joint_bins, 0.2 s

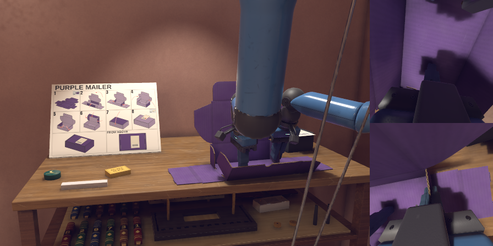R joints -18 1 95 -8 -76 23, 502 -113 35, 38 -3 -93, -9 -100 0, 8. L joints -23 9 85 3 -85 -69, 479 29 16, 12 -10 -99, -99 3 -13, 0. Torso joints 831. Base. Camera -427 531 380, 93 -31 -21, -31 -95 0

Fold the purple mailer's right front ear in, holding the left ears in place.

127 126 127 126 133 130 14 128 128 128 128 128 128 1 128 128 128 128
